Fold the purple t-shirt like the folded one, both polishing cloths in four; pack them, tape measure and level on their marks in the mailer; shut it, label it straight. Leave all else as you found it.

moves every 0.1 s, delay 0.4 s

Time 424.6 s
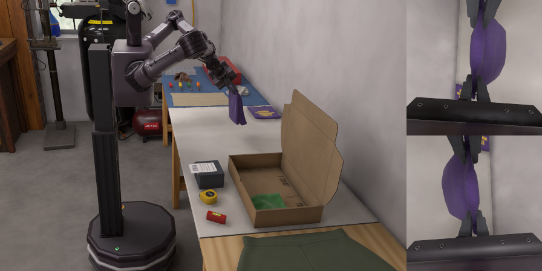C525 R550646694559576529575436514008e494568606 L546646721565576495424564486008e465574788

B503462500
B504456500
B504451501
B504447501
B504443501
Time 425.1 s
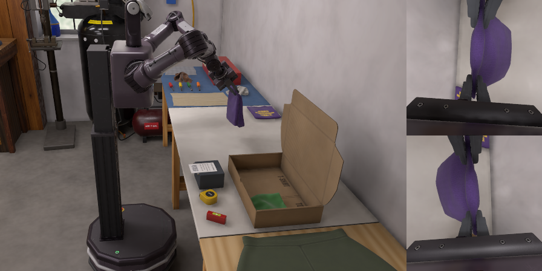C525 R552646685559576529575436515008e497569593 L548646712565576494425564485008e469574775

B505440501
B505437501
B505436501
B505437500
B505438500
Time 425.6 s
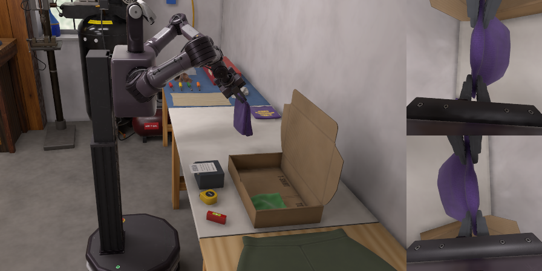C525 R559645657559575529575436515008e505569564 L554646684565575495425564485008e475574746

B505441501
B505445501
B504449501
B504454501
B503459501
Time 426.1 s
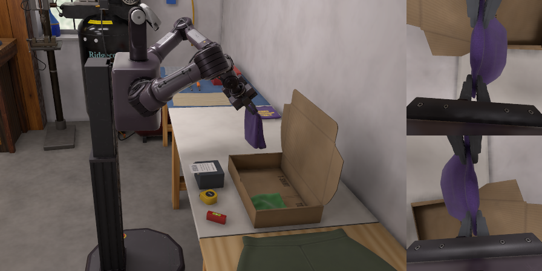C525 R568646623559575529575436515008e513569530 L563646649565576495425564485008e483574712

B503466500
B502474500
B501482500
B501490500
hold
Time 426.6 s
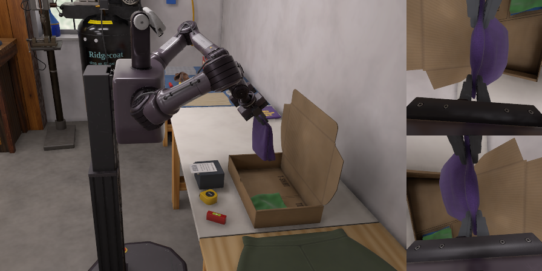C525 R574646597559575530575436515008e520569507 L569646624565576495425564485008e489574688

hold
hold
hold
hold
hold
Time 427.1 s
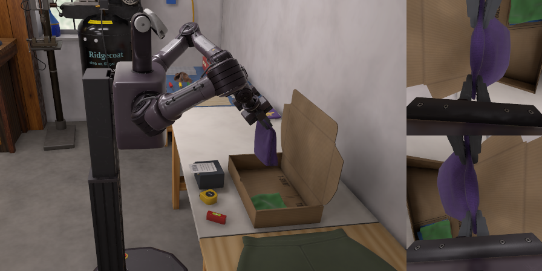C525 R576645591559575530575436515008e521569502 L571646618565576495425564485008e490574684

hold
hold
hold
hold
hold
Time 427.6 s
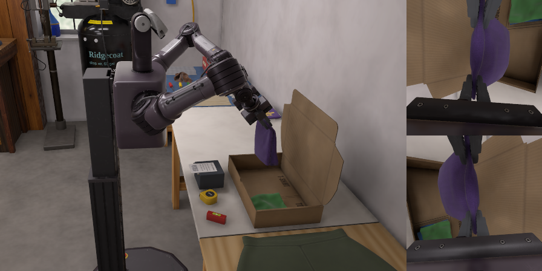C525 R576645591559575529575436515008e521569502 L571646618565576495425564485008e490574683

hold
hold
hold
hold
hold
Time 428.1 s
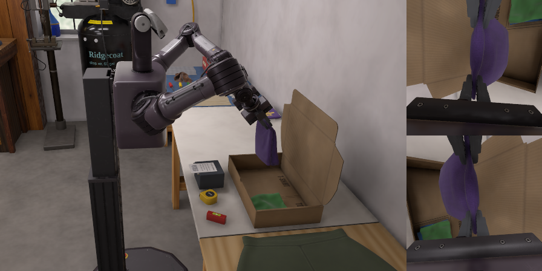C525 R576645591559575529575436515008e521569502 L571646618565576495425564485008e490574683

hold
hold
R505501500 L505501500
R512504500 L512503500
R521508500500501500500 L521507500500501500500
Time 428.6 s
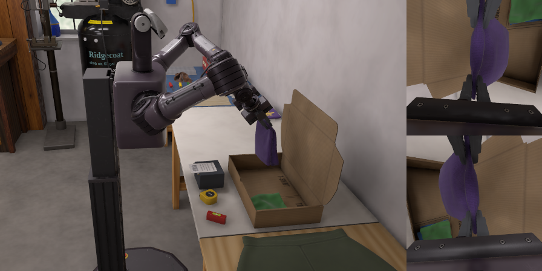C525 R576645591559575529575436515008e521569502 L571646618565576495425564485008e490574683

R529510500 L529510501
R532512501 L533513502
R531515501500501500500e510511512 L532515501500501500500e517509488
R527516501e509510513 L527516501
R520517502 L521516502500501499500
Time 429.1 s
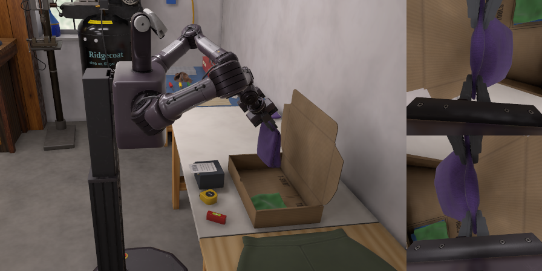C525 R585649591559575529575436514008e524572503 L580649618565576495425564486008e495577681

R513522502 L514521502
R509526502 L509526502
R506529501 L505530502
R503530500e508515509 L503530501
R499527499 L498527499
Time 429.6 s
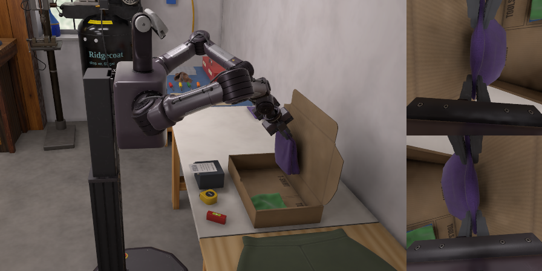C525 R599659592559576528576436514008e529578508 L594659618565575494425564487008e502583676

R494522499500500499500 L494521499500500499500e506509497
R490518498501500498500e506517498 L491517498500500498500
R488515497e505519493 L488516497
R484512496e503514494 L483513496501500499500
R480509495500500499500 L480510496501500499500
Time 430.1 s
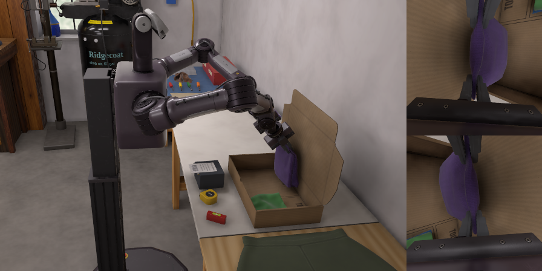C525 R601675592559575528575435514008e533586511 L596675619566575494425565487008e506590675

R476508494 L476508495500500499500
R475508494500500499500 L474507495
R476509495500500500500 L476508495500500501500
R479510495499500502500e501502500 L479510495500500502500e501502499
R481510495499500503500e501501502 L481511495499500503500
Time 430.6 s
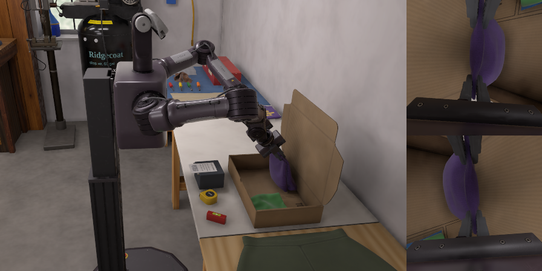C525 R591682590561574529574434513008e533591506 L586682617568574494426567487008e505592677

R482510496499500503500 L482510496499500503500
R483511496499500503500 L482511497500500503500
R483511496499500504500 L483511496499500504500
R484513496499500506500 L484513496499500506500
R484515497499500508500 L485515497499500508500
